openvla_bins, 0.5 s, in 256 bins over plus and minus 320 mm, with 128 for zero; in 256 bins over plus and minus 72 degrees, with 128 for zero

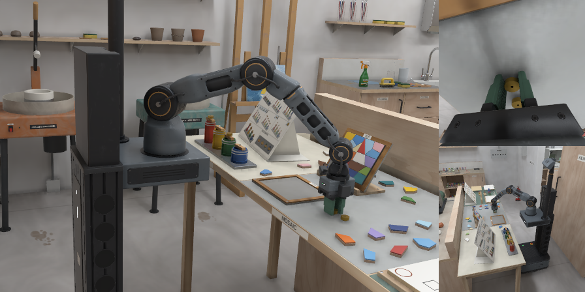R 352 195 1481, -6 96 26, 91 -6 41, 24. Base. Camera 1426, 5 -96 -27

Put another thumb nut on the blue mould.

126 114 130 129 124 128 36 128 128 128
